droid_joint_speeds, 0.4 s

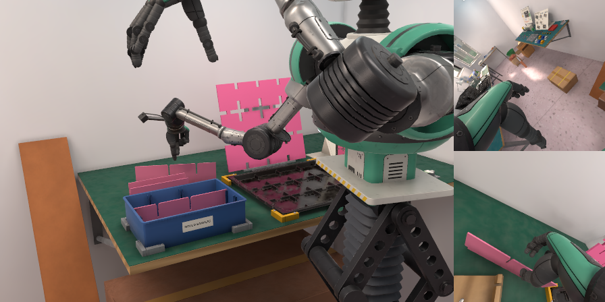R joints 26 19 38 75 -36 -82 53, 383 -674 122, -2 -9 -100, -15 -99 9, 32, tips 15 23 124, 24 71 126, 7 71 125, -10 41 66, -22 39 60. L joints 93 44 -46 111 72 -114 53, 428 170 534, 0 1 -100, -100 0 0, 96, tips 15 12 123, 21 -106 124, 4 -106 125, -13 -107 122, -28 -104 102. Torso joints 399. Base. Camera 486 895 592, -18 -94 -29, -98 19 -3

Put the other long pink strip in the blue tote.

[-0.01, 0.00, 0.02, -0.07, 0.00, 0.06, 0.04, 0.66, 0.000, 0.000, 0.000, 0.000, 0.000, 0.000, 0.000, 0.000, 0.000, 0.000, 0.000, 0.000, 0.000, 0.000, 0.000, 0.00, 0.00, 0.00, 0.00, 0.00, 0.00, 0.00, 0.00, 0.000, 0.000, 0.000, 0.000, 0.000, 0.000, 0.000, 0.000, 0.000, 0.000, 0.000, 0.000, 0.000, 0.000, 0.000, 0.000, 0.000, 0.000, 0.000]
